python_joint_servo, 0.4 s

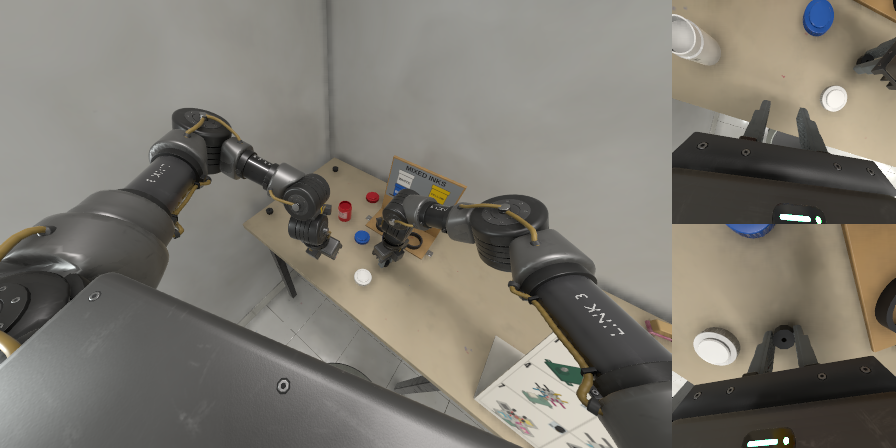R joints 77 -10 -124 53 -57 8 -74, 546 -5 19, -1 0 -100, 80 -60 -1, 27. L joints 84 29 -112 121 -67 -35 -13, 457 178 123, 30 -7 -95, -21 -98 0, 38. Torso joints 888. Base. Head 20 52. Camera 121 26 727, 58 21 -78, 34 -94 0
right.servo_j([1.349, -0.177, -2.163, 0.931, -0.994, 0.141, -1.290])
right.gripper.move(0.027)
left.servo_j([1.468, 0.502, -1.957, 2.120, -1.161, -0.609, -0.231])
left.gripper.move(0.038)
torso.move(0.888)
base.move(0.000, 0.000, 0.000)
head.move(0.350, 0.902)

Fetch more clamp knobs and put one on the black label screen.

right.servo_j([1.372, -0.165, -2.148, 0.966, -1.008, 0.136, -1.276])
right.gripper.move(0.000)
left.servo_j([1.468, 0.501, -1.957, 2.120, -1.162, -0.609, -0.229])
head.move(0.348, 0.902)
